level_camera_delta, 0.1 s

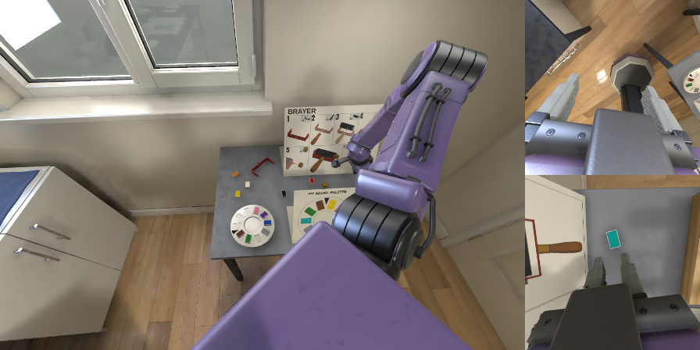R 410 672 490, 36 93 8, 24 0 -97, 25. L -510 298 31, 0 100 0, 74 0 67, 94. Base. Head -42 54. Camera 736, 0 81 59, 100 0 0

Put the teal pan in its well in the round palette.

R537514508501494497500 L500500500 B500500500 E500500
